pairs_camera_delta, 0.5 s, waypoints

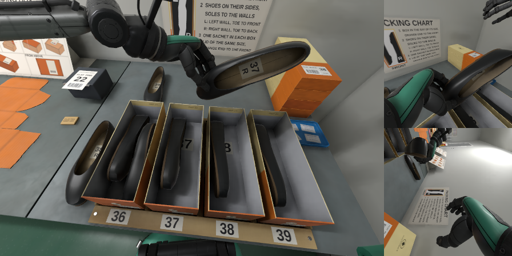R 361 -275 260, -3 -29 96, -95 -30 -12, 72, tips 15 3 124, 22 90 126, 4 90 125, -12 91 121, -28 92 108. L 42 -118 353, 59 63 50, -41 77 -49, 29, tips 16 -23 124, 22 -68 125, 4 -66 125, -13 -65 121, -27 -64 110. Base. Head -5 41. Camera 407, 2 -60 -80

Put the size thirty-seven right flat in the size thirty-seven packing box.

R: position x=+0 y=+0 z=+0 rotation rx=+0.0 ry=+0.1 rz=+0.1 thumb thumb_x=+0 thumb_y=+0 thumb_z=+0 index index_x=+0 index_y=+0 index_z=+0 middle middle_x=+0 middle_y=+0 middle_z=+0 ring ring_x=+0 ring_y=-1 ring_z=+0 little little_x=+0 little_y=+0 little_z=+0 | L: position x=-24 y=+26 z=-19 rotation rx=+23.6 ry=+13.0 rz=+28.5 grip=-15 thumb thumb_x=+0 thumb_y=-35 thumb_z=-13 index index_x=-1 index_y=+20 index_z=-6 middle middle_x=+1 middle_y=+8 middle_z=-3 ring ring_x=+0 ring_y=+5 ring_z=-1 little little_x=+0 little_y=+0 little_z=+0 | base forward=+0 left=+0 turn_left=+0.0
